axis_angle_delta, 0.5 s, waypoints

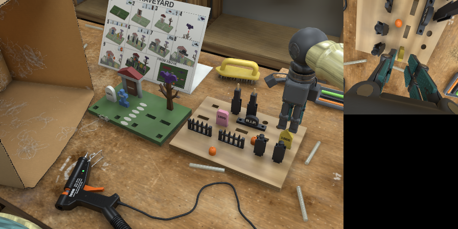R 692 -498 118, 0 0 -100, 91 -42 0, 29. Base. Camera -54 -280 782, 74 11 -66, 11 -99 -4

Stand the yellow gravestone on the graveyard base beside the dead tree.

position: 0.0 0.0 -4.9; rotation: -0.93 0.34 -0.11 0.1
base: 0.0 0.0 0.0
